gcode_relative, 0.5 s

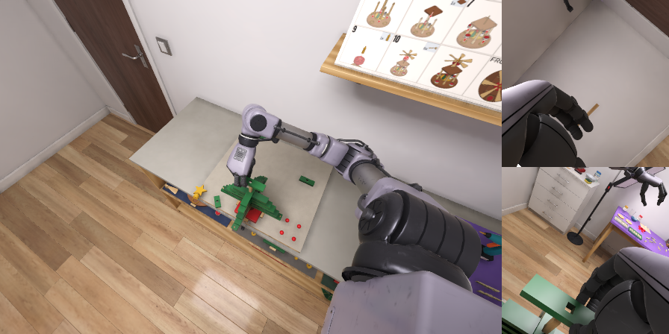R 377 -346 278, -6 1 -100, -4 100 2, 20, tips 15 30 124, 22 65 125, 5 64 126, -12 43 56, -28 41 51. L 478 295 345, 69 8 -72, -73 12 -67, 42, tips 15 -18 124, 23 -76 125, 5 -75 125, -13 -76 122, -34 -76 109. Base. Head -60 58. Camera 194 -60 894, 27 -46 -84, -87 -50 0

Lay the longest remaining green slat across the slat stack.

T1 G91 G1 X-0.1 Y-0.7 Z-22.7 A0.2 B-0.3 C0.0 S5.1
